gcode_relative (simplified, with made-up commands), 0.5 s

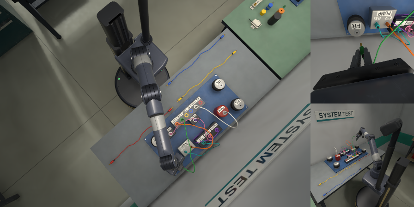R 708 -282 220, 41 11 -91, -25 97 1, 12. Base. Camera 466 -250 1370, -10 10 -99, 68 73 0

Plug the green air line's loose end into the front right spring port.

G91 G1 X4.5 Y-12.0 Z-62.8 A2.2 B-8.3 C8.1 S0.0
